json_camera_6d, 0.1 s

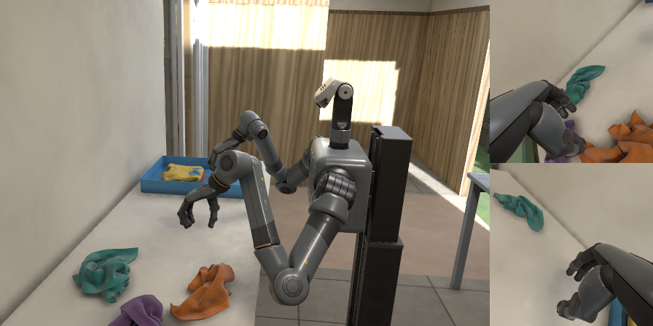R -87 28 1702, -3 95 30, -100 0 -9, 45, tips 16 16 124, 26 77 125, 6 78 124, -15 78 121. L -129 172 1247, -3 95 30, 96 10 -25, 45, tips 17 -16 124, 26 -78 125, 6 -78 124, -15 -78 121. Base. Camera 1605, 3 -95 -30
{"right": {"position": [-0.087, 0.028, 1.702], "rotation": [0.082, 0.304, -0.949, -0.996, -0.004, -0.087], "gripper": 0.045, "thumb": [0.016, 0.016, 0.124], "index": [0.026, 0.077, 0.125], "middle": [0.006, 0.078, 0.124], "ring": [-0.015, 0.078, 0.121]}, "left": {"position": [-0.129, 0.172, 1.247], "rotation": [0.269, -0.279, 0.922, 0.963, 0.104, -0.249], "gripper": 0.045, "thumb": [0.017, -0.016, 0.124], "index": [0.026, -0.078, 0.125], "middle": [0.006, -0.078, 0.124], "ring": [-0.015, -0.078, 0.121]}, "base": [0.000, 0.000, 0.000]}

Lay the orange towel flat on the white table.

{"right": {"position": [-0.093, 0.060, 1.667], "rotation": [0.175, 0.302, -0.937, -0.984, 0.025, -0.176], "gripper": 0.045, "thumb": [0.016, 0.016, 0.124], "index": [0.026, 0.077, 0.125], "middle": [0.006, 0.077, 0.124], "ring": [-0.015, 0.077, 0.121]}, "left": {"position": [-0.129, 0.172, 1.247], "rotation": [0.269, -0.279, 0.922, 0.963, 0.105, -0.249], "gripper": 0.046, "thumb": [0.017, -0.016, 0.124], "index": [0.026, -0.078, 0.125], "middle": [0.006, -0.079, 0.124], "ring": [-0.016, -0.078, 0.121]}, "base": [0.000, 0.000, 0.000]}
